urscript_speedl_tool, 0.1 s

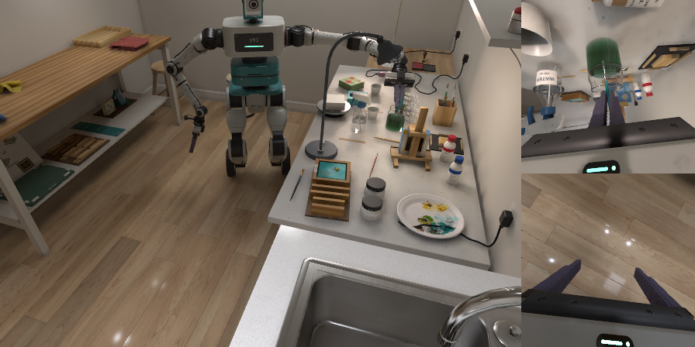R -479 1307 2067, -34 94 -1, -3 0 100, 128. L 603 777 1523, -16 51 -84, 98 0 -19, 6. Base. Camera 1651, -1 60 80, 100 2 0

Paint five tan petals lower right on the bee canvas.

speedl(in_tool([0.000, 0.000, 0.000, 0.00, 0.00, 0.00]), a=5) # right
rq_move(0) # right
speedl(in_tool([-0.079, -0.003, -0.021, 0.00, 0.00, 0.00]), a=5) # left
rq_move(255) # left
set_base([0.000, 0.000, 0.00])
